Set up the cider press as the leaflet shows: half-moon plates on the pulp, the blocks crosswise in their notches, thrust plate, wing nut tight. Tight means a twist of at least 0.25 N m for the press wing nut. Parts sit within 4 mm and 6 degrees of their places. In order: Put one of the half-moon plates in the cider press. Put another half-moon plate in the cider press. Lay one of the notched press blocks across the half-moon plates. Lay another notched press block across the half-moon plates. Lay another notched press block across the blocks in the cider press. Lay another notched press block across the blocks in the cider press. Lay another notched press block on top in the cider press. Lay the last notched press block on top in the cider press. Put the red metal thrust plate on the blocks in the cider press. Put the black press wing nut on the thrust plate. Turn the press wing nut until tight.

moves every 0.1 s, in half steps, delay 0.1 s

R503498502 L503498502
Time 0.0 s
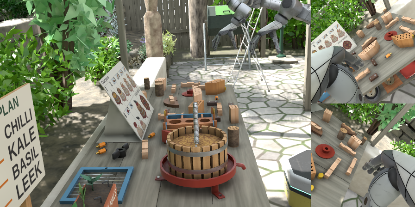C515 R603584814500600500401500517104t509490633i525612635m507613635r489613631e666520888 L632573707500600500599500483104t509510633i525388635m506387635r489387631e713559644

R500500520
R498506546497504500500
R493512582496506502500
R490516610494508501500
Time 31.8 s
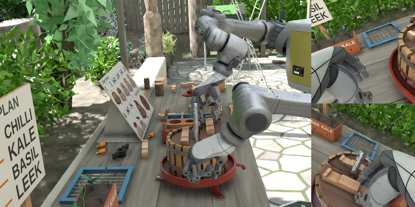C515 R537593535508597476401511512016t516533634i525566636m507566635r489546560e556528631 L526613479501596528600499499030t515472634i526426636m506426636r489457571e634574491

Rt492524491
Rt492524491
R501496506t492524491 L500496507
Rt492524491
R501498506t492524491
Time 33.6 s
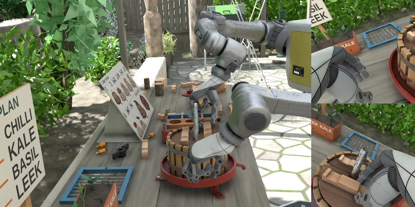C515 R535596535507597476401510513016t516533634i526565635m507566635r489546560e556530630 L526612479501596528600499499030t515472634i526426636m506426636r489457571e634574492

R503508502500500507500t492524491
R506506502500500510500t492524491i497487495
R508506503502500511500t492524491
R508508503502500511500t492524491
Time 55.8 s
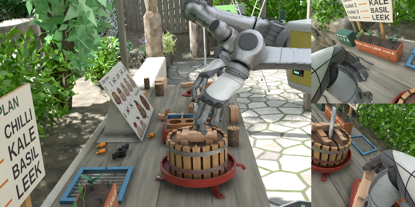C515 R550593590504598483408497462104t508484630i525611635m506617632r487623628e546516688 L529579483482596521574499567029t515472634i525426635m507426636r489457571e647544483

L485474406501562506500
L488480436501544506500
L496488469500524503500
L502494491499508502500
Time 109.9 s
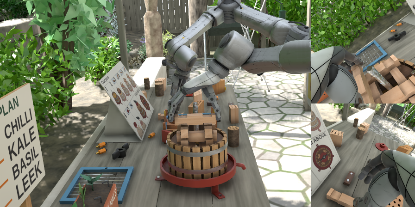C515 R517611675473596504514500599039t514523634i526579635m507579635r489543571e587519691 L526585519497600500599503487104t508513630i526384633m507381631r488377629e590528434

R501516498 L503504502500502500500
R500538500500498500500 L506508505
R500560500 L505510506502502501500
R499572502 L505510506502502501500
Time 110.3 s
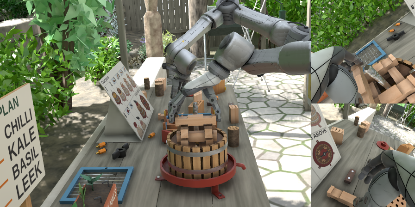C515 R516616675473596504513500599039t514523634i526579635m507579635r489543571e585521690 L526586520497600500599503486104t508513630i526384633m507381631r488377629e589529434

R502574501 L505512504
R503566500 L504514501
R503550500e472522484 L504512498
R503534500 L502510497
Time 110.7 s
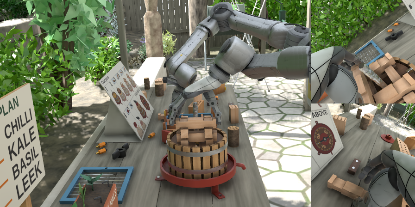C515 R516632676473596504513500599039t514523634i526579635m507579635r489543571e578528687 L527589521497600501599503486104t508513630i526384633m507381631r488377629e588531434

R502516497 L502506497
R504504498 L501504498
L503502500
hold
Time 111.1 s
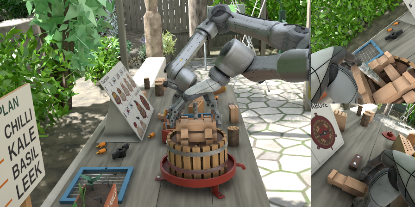C515 R516635676473596504513500599039t514523634i526579635m507579635r489543571e577529686 L526590521497600501599503486104t508513630i525384633m507381631r488377629e588532434

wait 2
Rt501506500i500497500m500497500
Rt501509500i500494500m500493500
Rt502511500i500491500m500490500
Rt501505500i500490500m500489500
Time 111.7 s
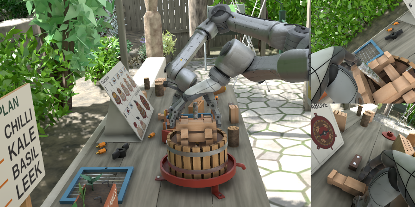C515 R516635676473596504513500599028t515530635i526575635m507574635r489543571e577529686 L527590521497600501599503486104t508513630i525384633m507381631r488377629e588532434

Rt501504500i500496500m500495500
Rt500500499i500496500m500500499
Rt501508497i499498499m500497498
Rt502521493i498491497m499490496r500500497
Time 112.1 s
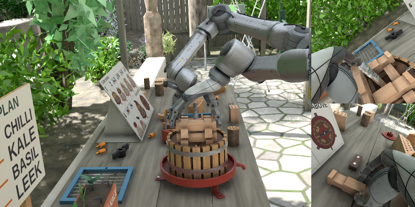C515 R516635676473596504513500599020t515532635i526569635m507568636r489543571e577529686 L527590521497600501599503486104t508513630i525384633m507381631r488377629e588532434

Rt504532488i498486495m499484494
Rt504534486i498484494m499483493r500500497
Rt503532486m499483492r500500497
Rt503532486i497484494r500500497
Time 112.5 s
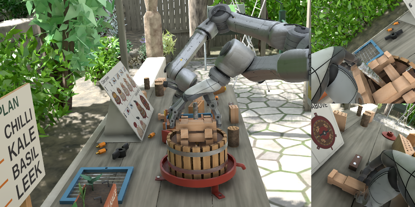C515 R516635676473596504513500599016t516535634i526568635m507568635r489543569e577529686 L527590521497600501599503486104t508513630i525384633m506381631r488377629e588532434

Rt503531486r500500497
Rt503531487r500501497
Rt503530488m499484493r500501497
R501484498t502529488i498485495r500501497 Lt500497501i500497499m500505501
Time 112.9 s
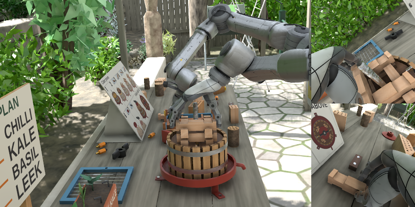C515 R516635676473596504513500599016t516536634i525568635m506567635r489544564e577529686 L527590521497600501599503486104t508513630i525384633m507381631r488377629e588532434

R503462500t502528488 Lt500501500i499500500m500500501
R502434497t502528489m500485494r500501498 L503498500i500501500m500499500r500499500
R504414495t502527489i498486495 Lt500500499i500501500m500499499r500499499
R503406482t502527489r500502499 Lt500500499i500498499r500498499
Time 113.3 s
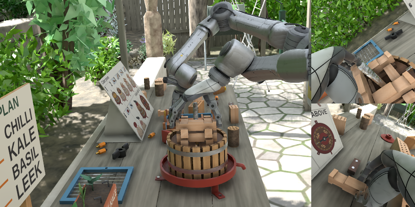C515 R516628676473596504513500599016t516535634i525568635m506567635r489545562e580526688 L526590521497600501599503486104t508515630i525384633m506380631r488377629e588532434

R509408462t501526490m500486494 L502498497t500501499m500499499r500498498
R512420434t501525490e494464481 L502488494t499505498i500494497m500495496r500495497
R515434406t501525491e473466462 L502472491t499510497i500488492m500491494r501492493
R517446383t501525491i499487496e455470446 L500458483t499510497i500489492r501497495
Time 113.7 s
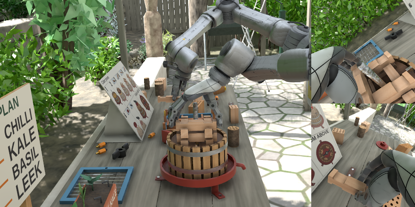C515 R518608667472596503513500599016t516535634i525568635m507567635r489547560e583517687 L527589521497600501599503486104t508518628i525379631m506377628r487372626e589531434

R520454370t501525491e443476435 L501456468i500494495r501498496e528468486
R522458364500500500500t501525490m499487494e437476423 L503464452m500500501r500501499
R523462362t501525490i498489496e436478415 L507476440m500501501
R523462362t500524491e438480409 L511488431r500501500
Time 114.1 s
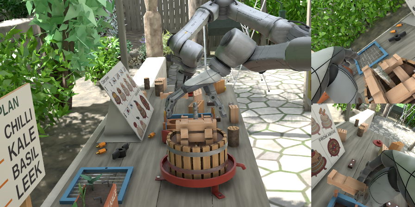C515 R521600644472596504513500599016t516535634i526567635m507567635r489547560e575513677 L526582516497600501599503486104t507526626i525371625m507371624r488370621e594526431

R521462361t501525491i498488496e441480401 L512492424
R521462361t501526490e446482395 L513500412
R522462364t501527490i498487496m499486494e451486391 L517508398
R522462364t501526490e465470379 L521516386
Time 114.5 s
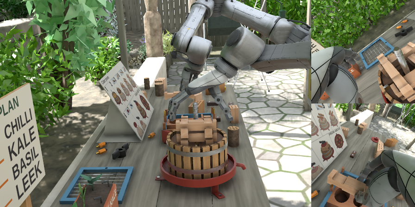C515 R525593617472596504513499599016t516535634i526567635m507567635r489547560e564508658 L528580500497600501599503486104t507527626i525371625m507371625r488371621e607525422

R522462364t501526490e476462372 L521520381
R523462362t500526490i498488496e485464369 L521524378
R523462365t500525490m499487494e497464368 L521522378
R522464367t500525490e503474370 L521522381
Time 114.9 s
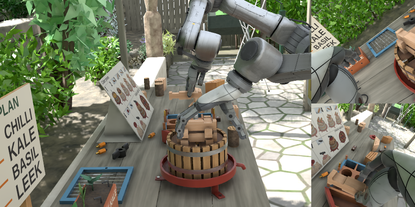C515 R529584585472596504513499599016t516535634i525567635m507567635r489547560e559499626 L532585473497600501599503485104t507527626i525371625m507371625r488371621e631527411

R522464367t500525491e510478370 L519520387
R521472368t500525491e518484369 L516516405
R519480367t500525490e520496373 L512512427
R515494379t500525490e513518385 L509508454
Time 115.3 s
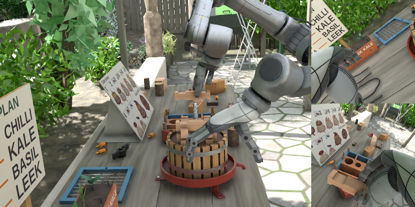C515 R533577558473596505513499599016t516535634i525567635m507567635r489547560e562495600 L535590450497600501599503485104t507527626i525371625m507371625r488371621e643527409

R511506398t500525491e511526401
R502522427t500525490e514522418
R492534457t500526490e510520440 L501496506
R490532480t500526490
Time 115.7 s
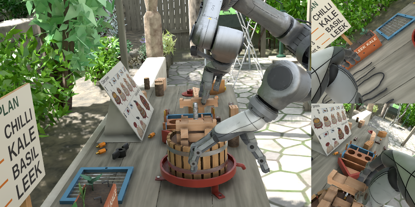C515 R534579539473596505513499599016t516535634i525567635m507567635r489547560e565499584 L536591446497600501599503486104t507527626i525371625m507371625r488371621e644527409

R495518494t500525490
Rt500525490
Rt500525490
Rt500525490
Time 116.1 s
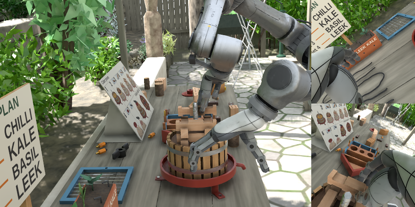C515 R533583537473596504513499599016t516535634i525567635m507567635r489547560e564500582 L536591446497600501599503486104t507527626i525371625m507371625r488371621e644527409

Rt500526490
R500498503t500526490i499487495m499486494
R501498506t500526490 L501498506
Rt500526490 L502498507
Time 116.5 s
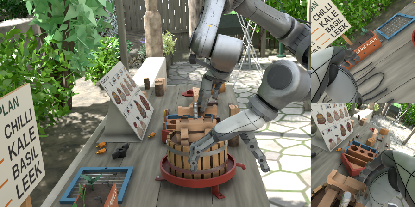C515 R533583537473596504513500599016t516535634i526567635m507567635r489547560e564500583 L536591446497600501599503486104t507527626i525371625m507371625r488371621e644527409

Rt500526490i498488496
Rt500527490
Rt500527490
R502500501t500527490
R497506500501502498500t500526490
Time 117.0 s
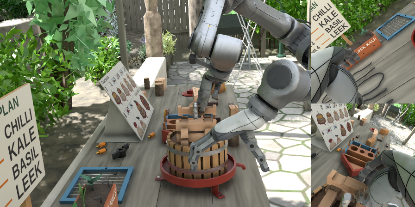C515 R533583537472596504513500599016t516535634i526567635m508567635r489547560e564500583 L536591447497600501599503486104t507527626i525371625m507371625r488371621e644527409

R494514498502504497500t500526490
R495516496502504497500t500526490i498489496m498487494
R500516500t500526490
R502512504t500526490
